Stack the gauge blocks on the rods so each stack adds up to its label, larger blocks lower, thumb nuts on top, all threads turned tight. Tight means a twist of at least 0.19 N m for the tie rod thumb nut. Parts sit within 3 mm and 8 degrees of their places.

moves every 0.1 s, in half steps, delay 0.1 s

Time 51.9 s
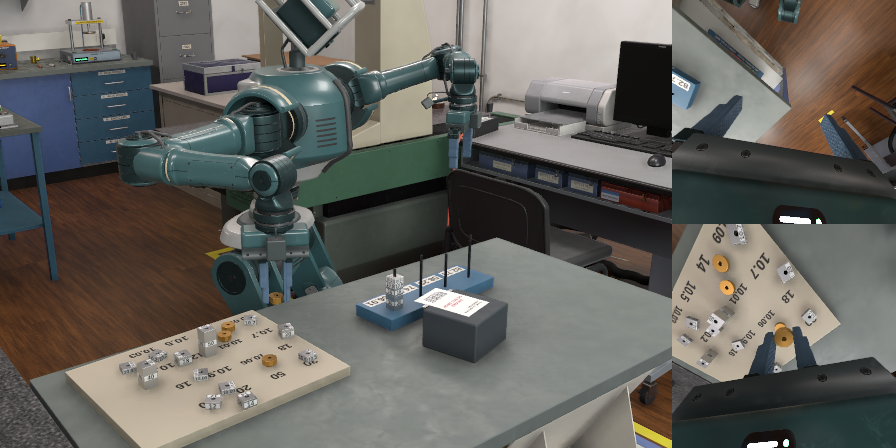C519 R476640561499600499599501517025e412589600 L575622720500600500540500592110e575571795

R578482566502462500500
R580482566502462500500
R580482566502464500500
R580482564502464500500
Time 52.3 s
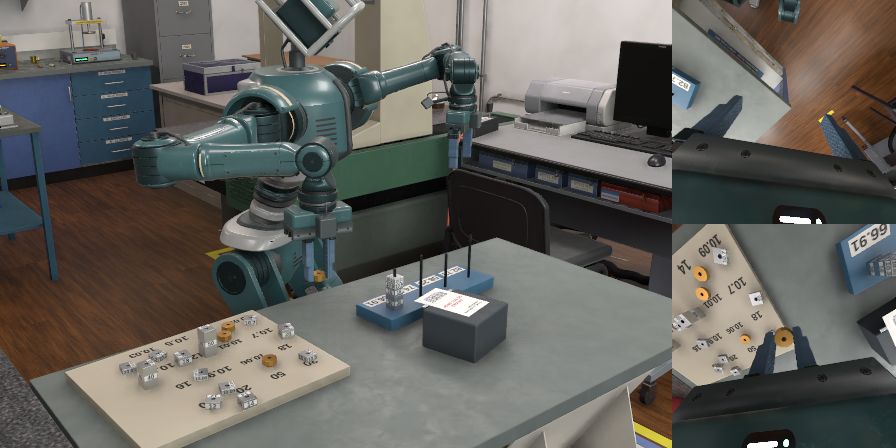C519 R494636575499600500589501545025e420588595 L575622720500600500540500592110e575571795

R578482566502462500500
R578480566500462498500
R580482564500462498500
R580484562502462500500e584488481 Le500500500
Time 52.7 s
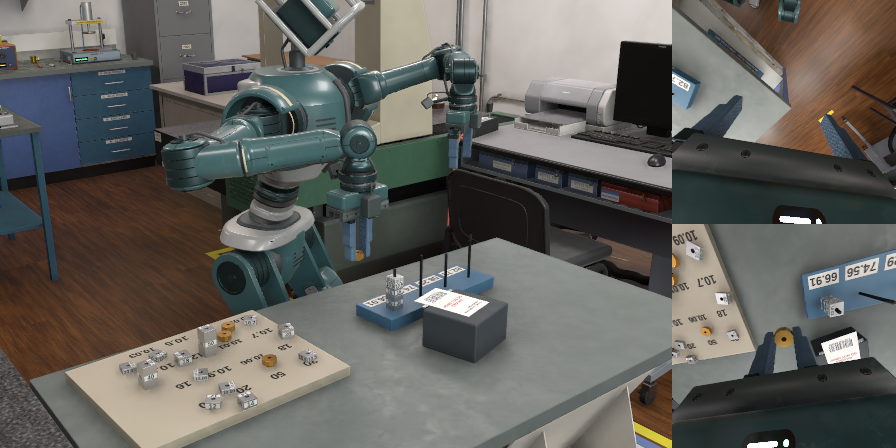C519 R511632590500600499573500568025e435587588 L575622720500600500540500592110e575571795

R570492558502464500500
R558498547500466500500
R536506531500472500500
R520510516502482498500
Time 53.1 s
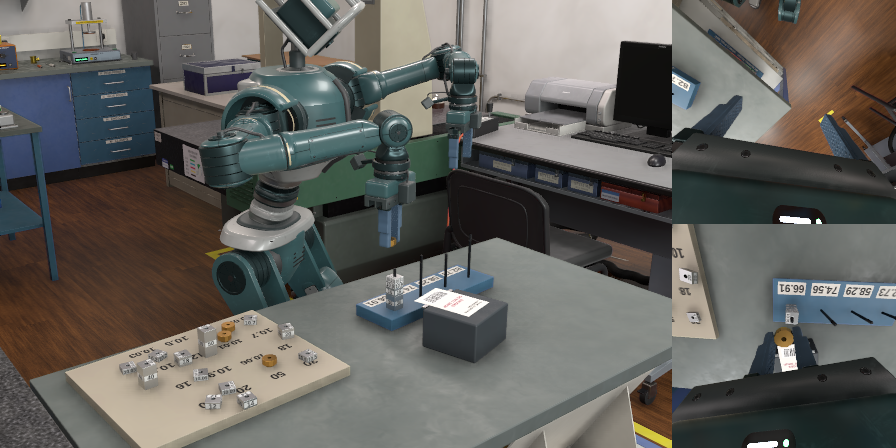C519 R526630601499600500552501585025e453585585 L575622720500600500540500592110e575571795

R508508506502490498500
hold
R500500500
hold
hold
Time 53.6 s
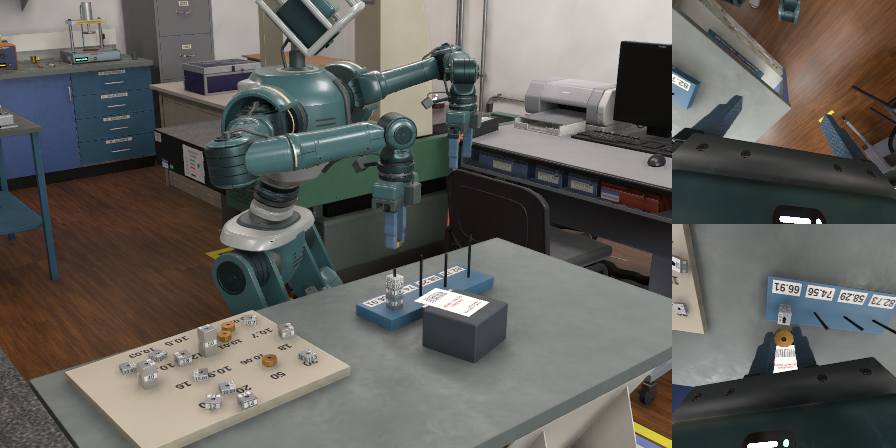C519 R527631602500600500546500589025e455586585 L575622720500600500540500592110e575571795

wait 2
R500508500
R500520500
R500532500
R500540500
R500538500
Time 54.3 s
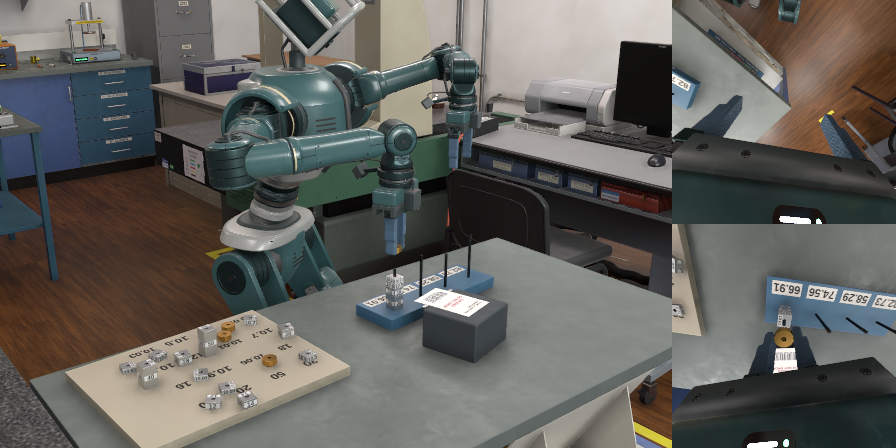C519 R527636602500600500547500589025e455587585 L575622720500600500540500592110e575571795

R498530500
R500520500
R500512500
R500506502
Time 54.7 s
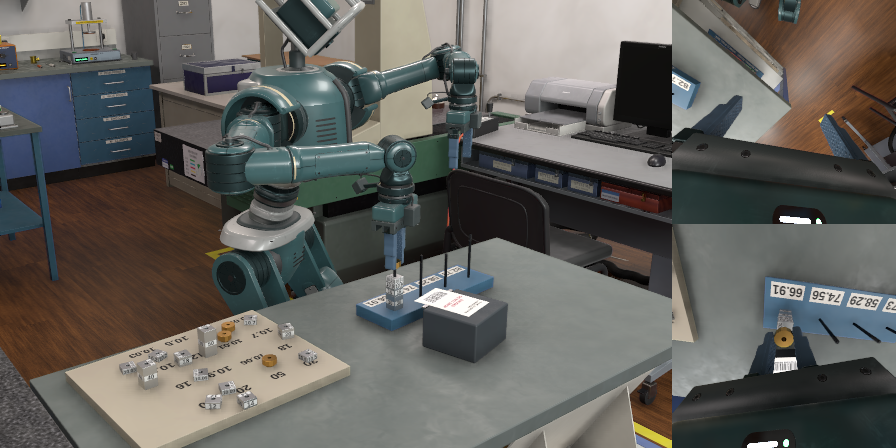C519 R527642602500600500547500588025e454589585 L575622720500600500540500592110e575571795

hold
R500500500
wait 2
R500506500
R500512500
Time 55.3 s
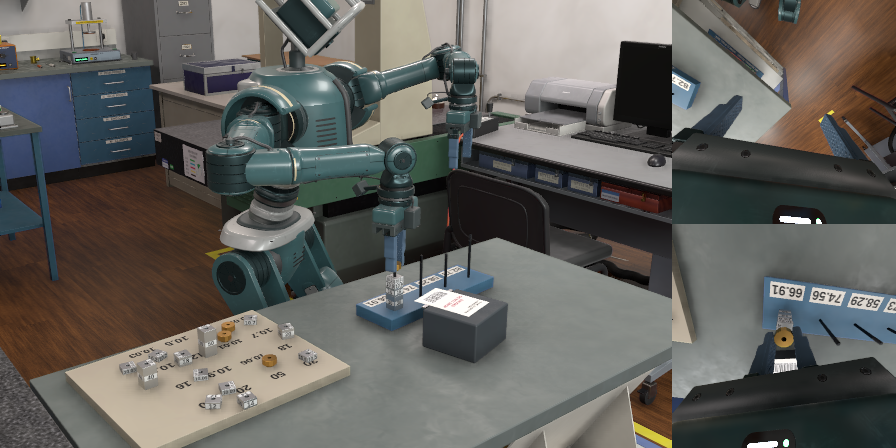C519 R527643602500600500547500588025e455589585 L575622720500600500540500592110e575571795

R500512500
R500508500
R500504500
R500502500
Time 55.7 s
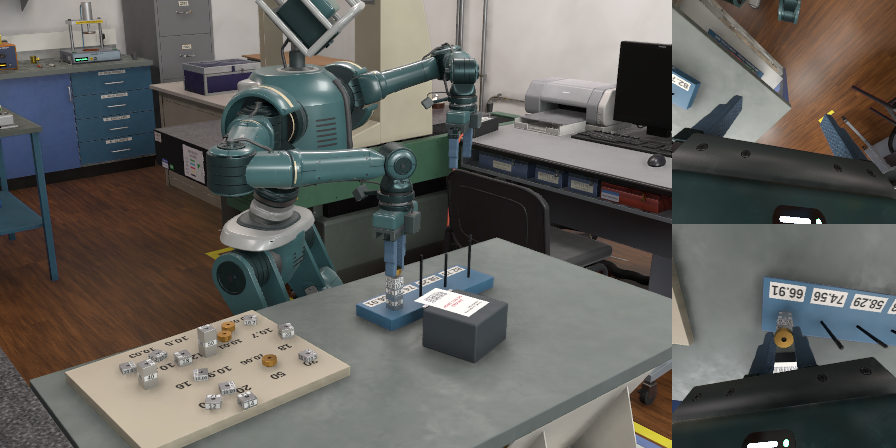C519 R527646602500600500547500588025e455589585 L575622720500600500540500592110e575571795

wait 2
R500502500500546500504
R500502500500592500500
R500502500500608500500
R500502500500608500500e502496500
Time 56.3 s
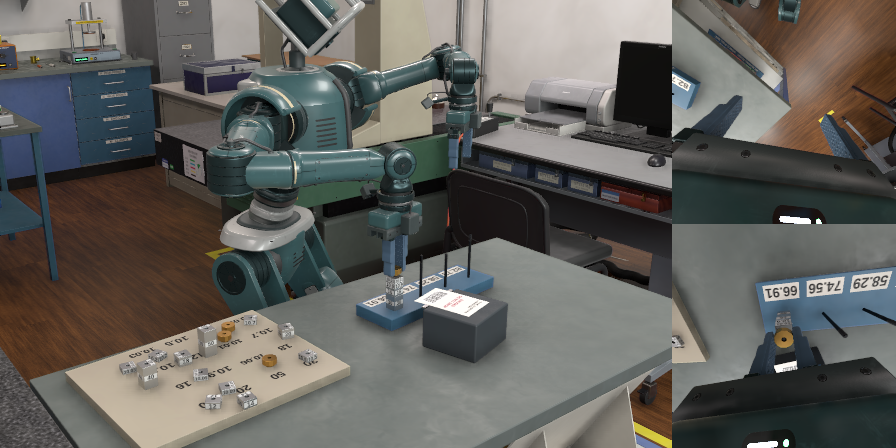C519 R527646602500600500573500568024e455590585 L575622720500600500540500592110e575571795

R500502500500608500500
R500502500500608500500
R500502500500608502500
R500502500500610502500
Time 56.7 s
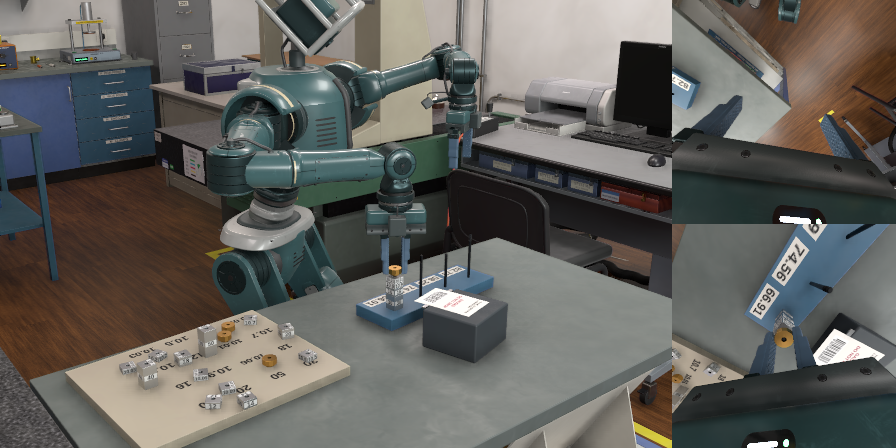C519 R528646602500600500600500493024e455589585 L575622720500600500540500592110e575571795

R500502500498610500500
R500502500498608500500e500496498
R500500500500608500500
R500500500500608500500
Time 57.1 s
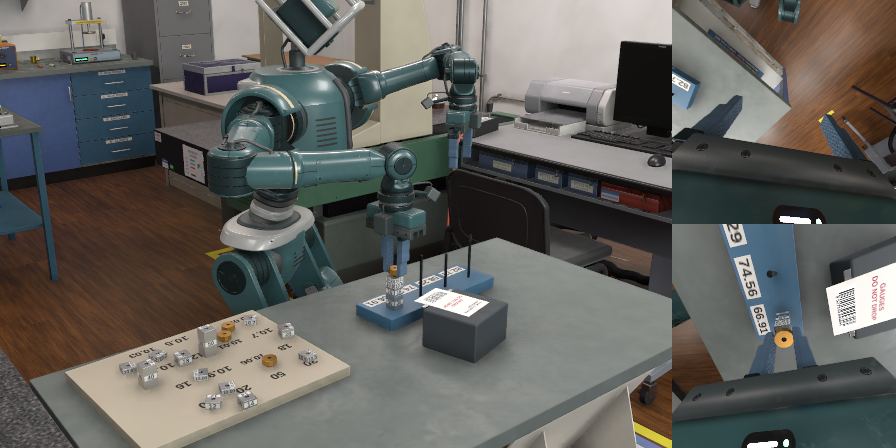C519 R528646602500600500563500422024e455589585 L575623720500600500540500592110e575571795

R498500500500608500500
R498500500500608500500
R498500500500608500500e502496500
R498500500500610500500
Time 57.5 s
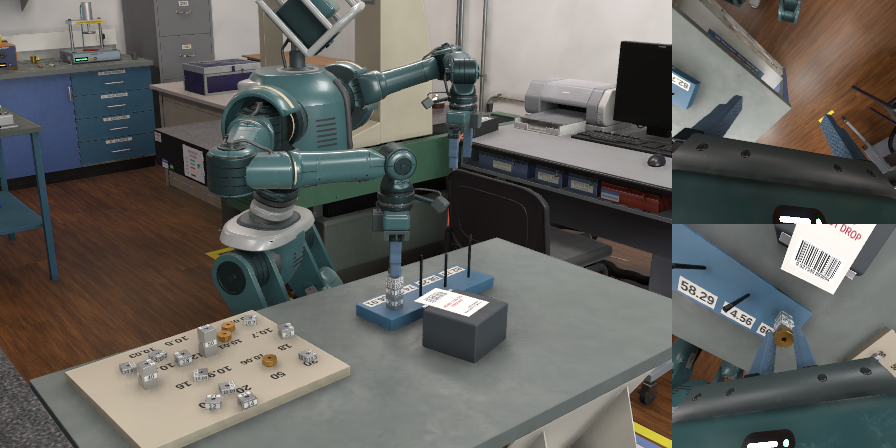C519 R528646602500600500486500401024e455590585 L575622720500600500540500592110e575571795

R498500500500610502500
R498500500500608502500
R500500500498608500500
R500500500498608500500
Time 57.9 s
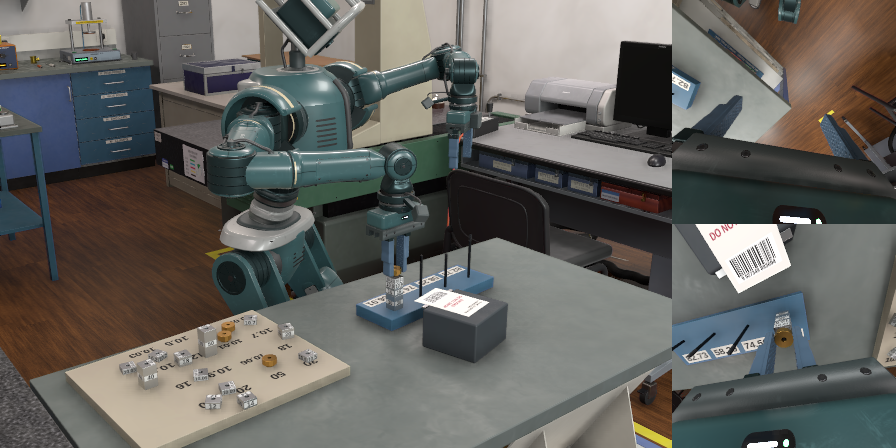C519 R528646602500600500418501443024e455590585 L575622720500600500540500592110e575571795

R500500500500608502500e502496500
R500500500500608502500
R500500500500608500500
R500500500500610500500
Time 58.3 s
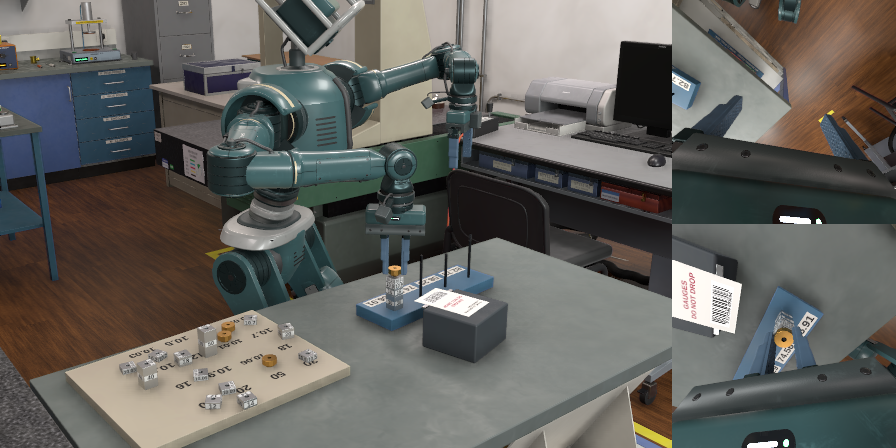C519 R527646602500600500402500521024e455589585 L575622720500600500540500592110e575571795

R500500500500610500500
R500500500498600500508e502494498
R500500500498564500500
R500500500500518500510
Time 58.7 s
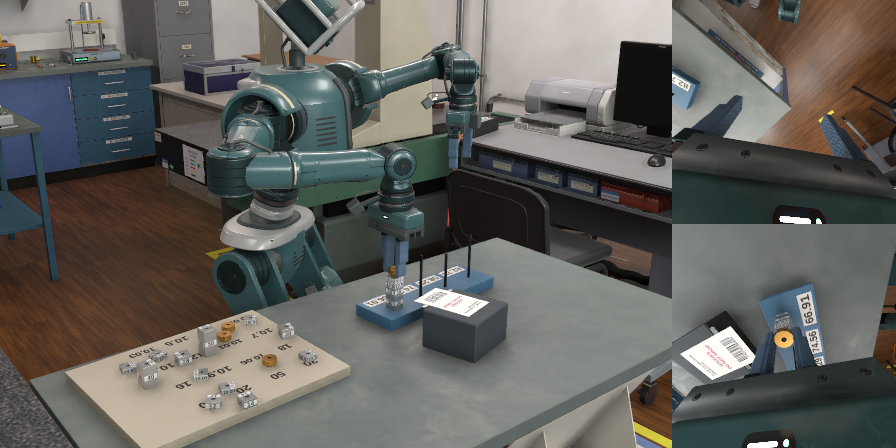C519 R527646602500600500447500585024e455589585 L575623720500600500540500592110e575571795

R500500500500462500508
R500500500500418500500
R500500500500400500500
R500500500500396500500
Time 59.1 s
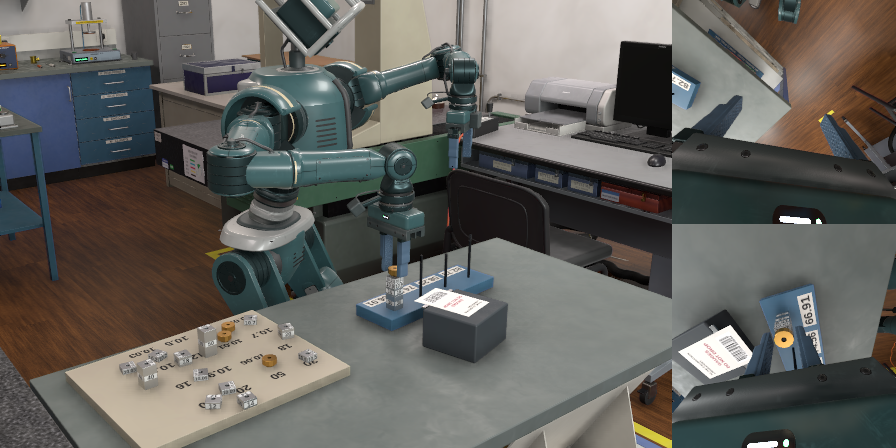C519 R527646602500600500430500572032e455589585 L575622720500600500540500592110e575571795

R500500500502396500500
R500500500502396500500
R500500500500398500500e500494498
R500500500500398500500
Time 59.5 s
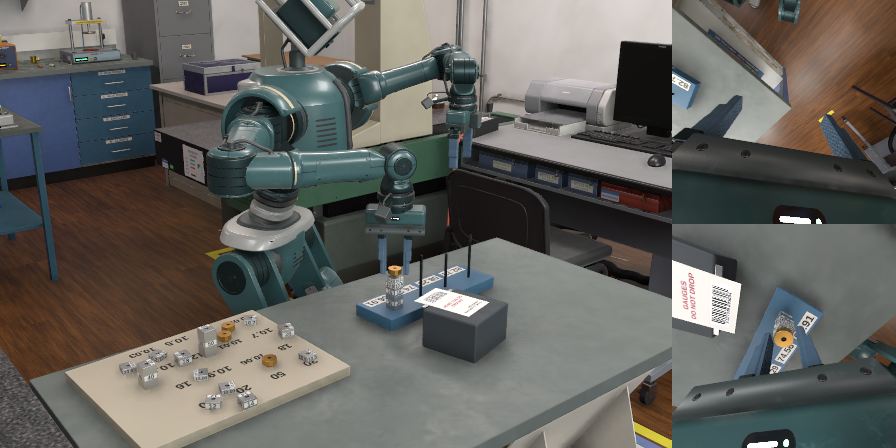C519 R527646602500600500400500501032e455590585 L575622720500600500540500592110e575571795

R500500500500396500500
R500500500500396500500
R500500500500396500500
R500500500500396500500
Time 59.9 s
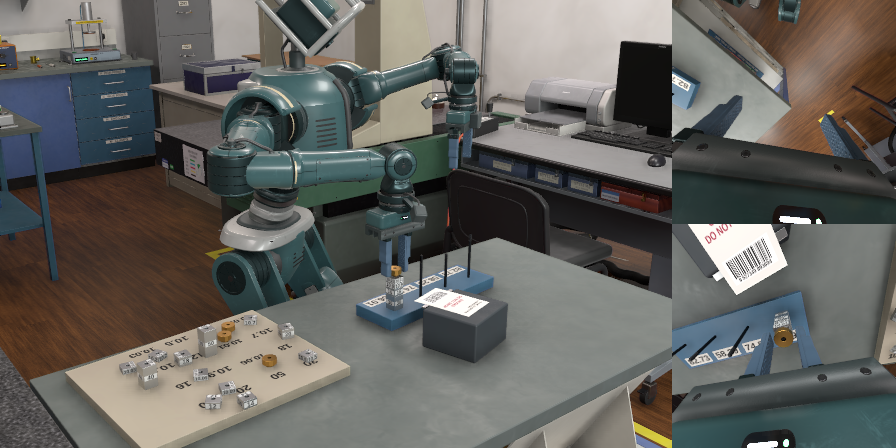C519 R527646602500600500428500431032e455589585 L575622720500600500540500592110e575571795

R500500500502396500500
R500500500502396500500e500492498
R500500500500398500500
R500500500500398500500
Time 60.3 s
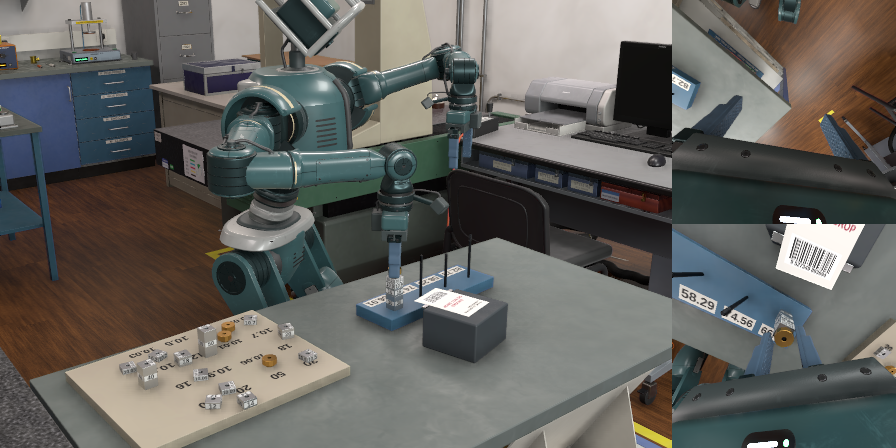C519 R527646602500600500499500400032e455589585 L575622720500600500540500592110e575571795

R500500500500396500500
R500500500500396500500
R500500500502396500500
R500500500502396500500
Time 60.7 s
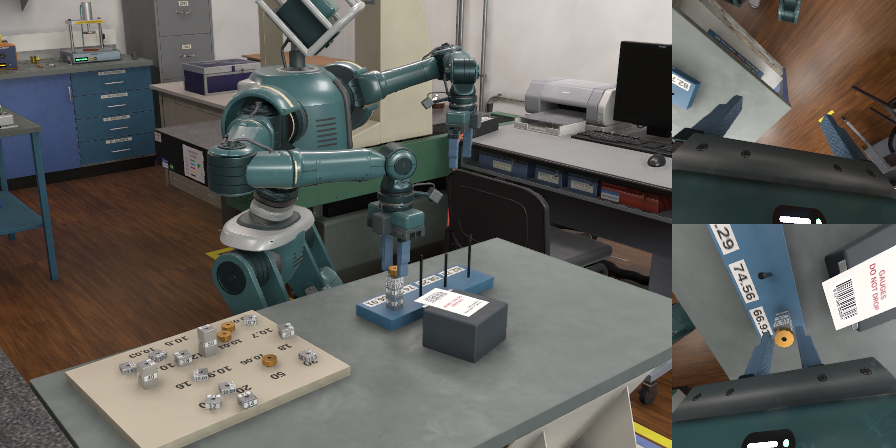C519 R527646602500600500569500428032e455589585 L575622720500600500540500592110e575571795

R500500500500398500500
R500500500500398500500
R500500500500396500500e502494500
R500500500500396500500
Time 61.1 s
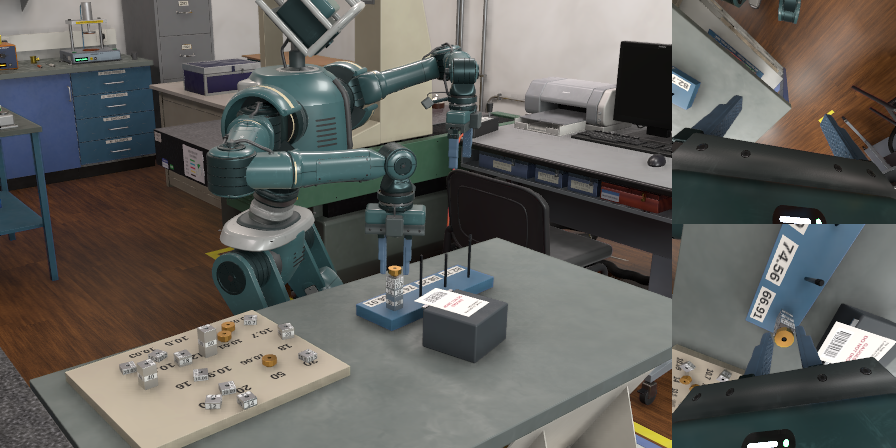C519 R527646602500600500600500498032e455590585 L575622720500600500540500592110e575571795

R500500500500396500500
R500500500500396500500
R500500500500396500500
R500500500500404502496
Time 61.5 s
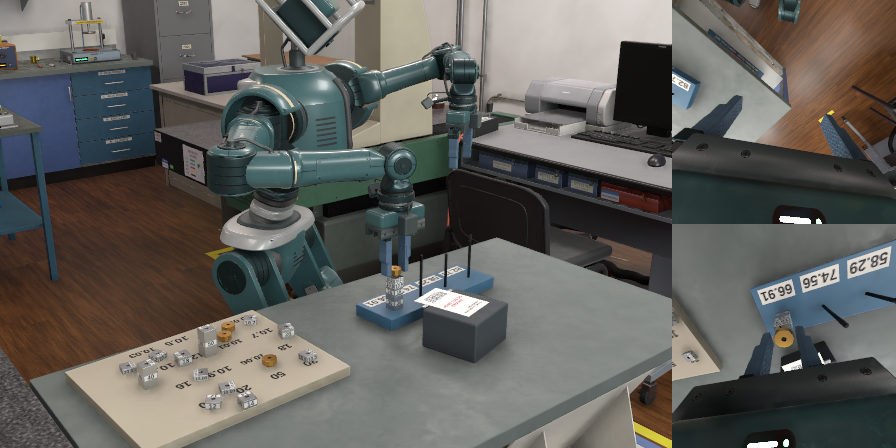C519 R528646602500600500572500569032e455589585 L575623720500600500540500592110e575571795

R500500500500440502500
R502500500500476500489
hold
R500500500500498500500
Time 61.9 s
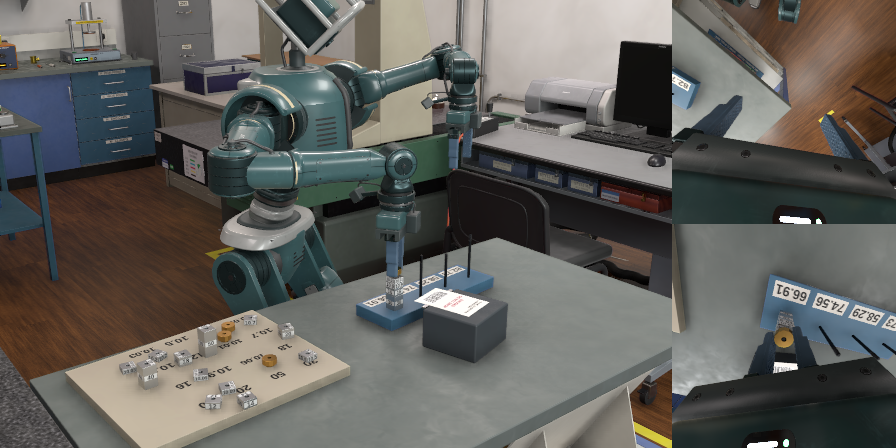C519 R527646602500600500533500595025e455590585 L575622720500600500540500592110e575571795

hold
hold
R500500500500544500500
R500500500500588500500e500494498
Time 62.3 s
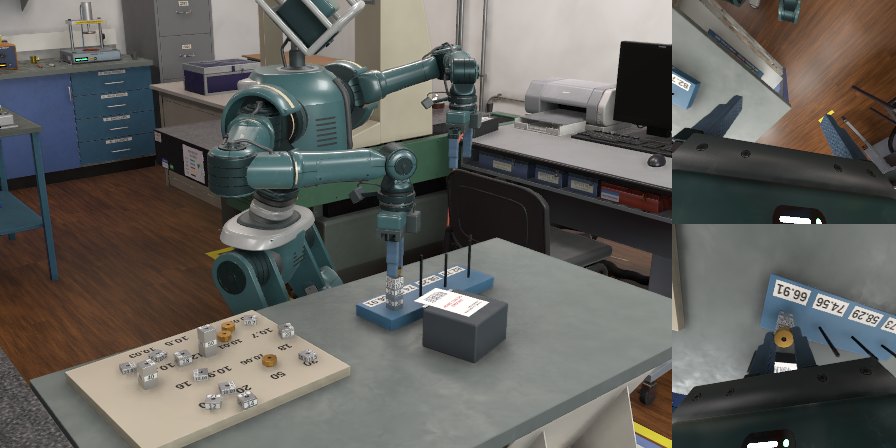C519 R527646602500600500532500595024e455590585 L575622720500600500540500592110e575571795

R500500500500602500500
R500500500500602500500
R500500500500604500500
R500500500498604500500
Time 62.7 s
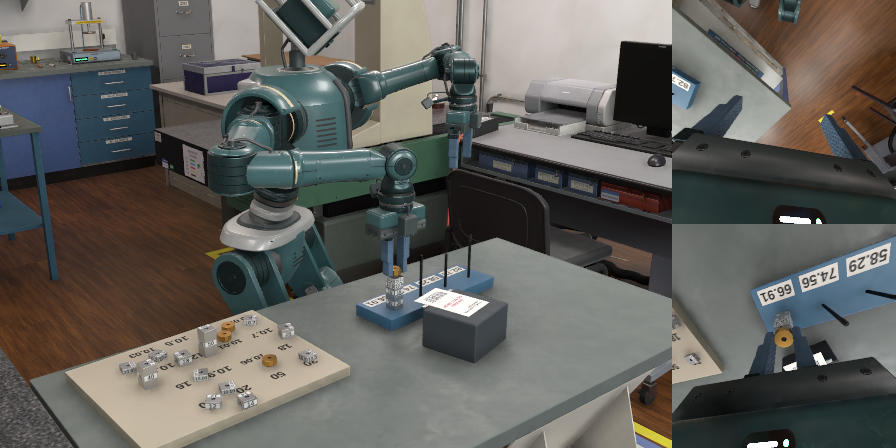C519 R527646602500600500586500551024e455589585 L575622720500600500540500592110e575571795

R500500500498604500500
R500500500500604500500e498496498
R500500500500604500500
R500500500498604500500
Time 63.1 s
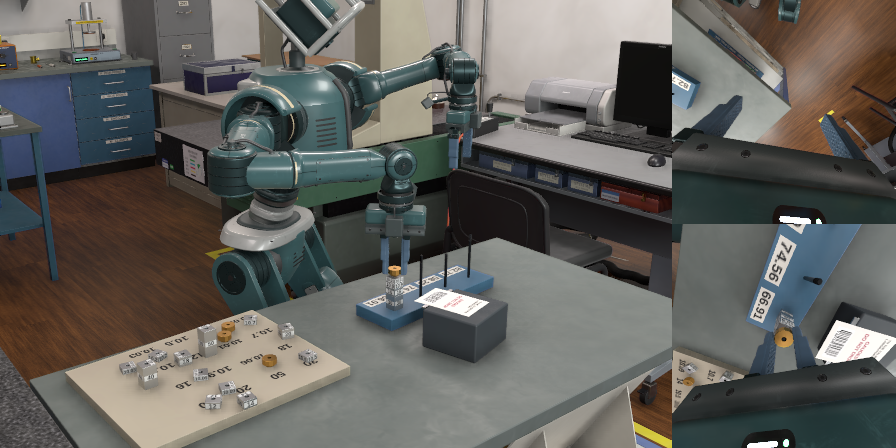C519 R527646602500600500597500475024e455589585 L575622720500600500540500592110e575571795

R500500500498604500500
R500500500500604500500
R500500500500604500500
R500500500498604500500e500494498
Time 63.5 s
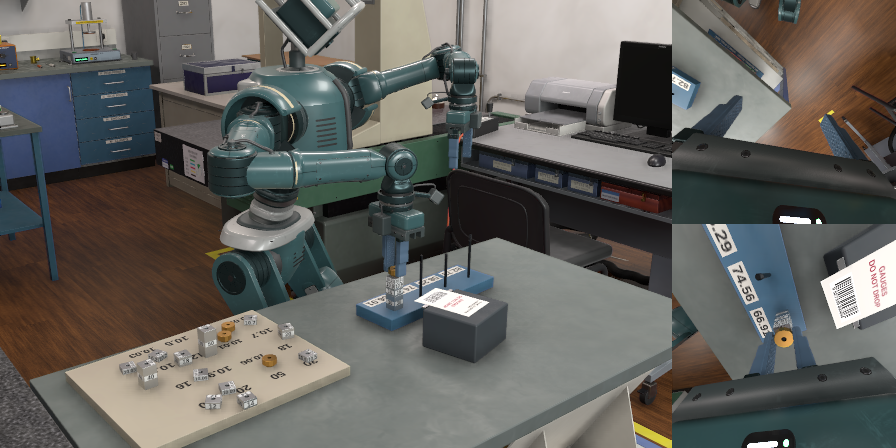C519 R527646602500600500551500414024e455590585 L575622720500600500540500592110e575571795

R500500500498604500500
R500500500498604500500
R500500500500604500500
R500500500500604500500
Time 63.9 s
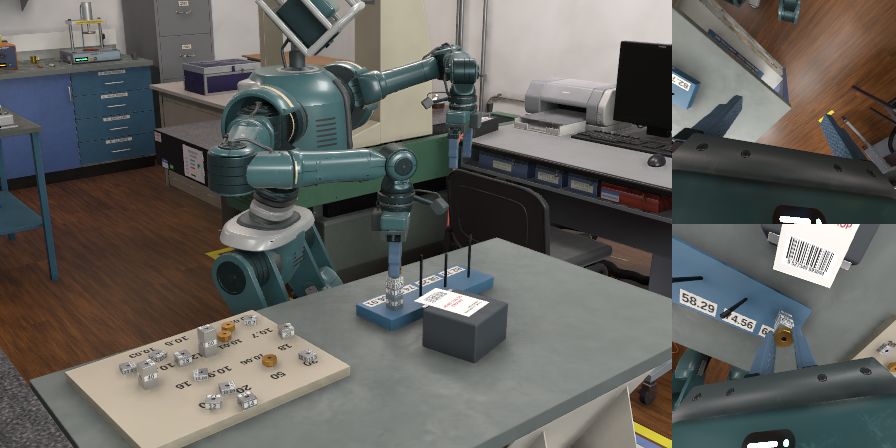C519 R527646602500600500475500403024e455589585 L575622720500600500540500592110e575571795

R500500500498604500500
R500500500498602500500
R500500500498602500500e502494500
R500498500500604500500
